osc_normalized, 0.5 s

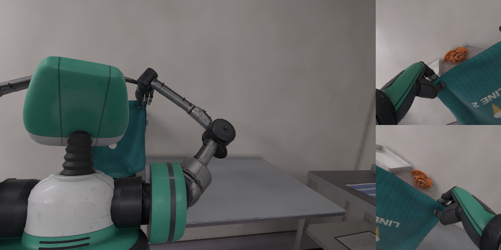R 565 -134 1247, 48 6 -88, 88 -3 47, 3, tips 14 42 122, 19 60 125, 4 60 125, -12 56 122, -28 57 109. L 562 77 1247, 49 -8 -87, -87 -4 -49, 0, tips 19 -43 123, 16 -60 126, 4 -55 125, -13 -50 122, -27 -53 109. Base. Camera -397 -125 1354, 95 -24 -19, -23 -97 9

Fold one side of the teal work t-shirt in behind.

[-0.016, 0.040, -0.296, -0.002, -0.146, -0.016, 1.00, 0.000, 0.000, 0.000, 0.000, 0.000, 0.000, 0.000, 0.000, 0.000, 0.000, 0.000, 0.000, 0.000, 0.000, 0.000, -0.013, 0.047, -0.293, 0.000, -0.147, 0.016, 1.00, 0.000, 0.000, 0.000, 0.000, 0.000, 0.000, 0.000, 0.000, 0.000, 0.000, 0.000, 0.000, 0.000, 0.000, 0.000, 0.000, 0.000, 0.000]
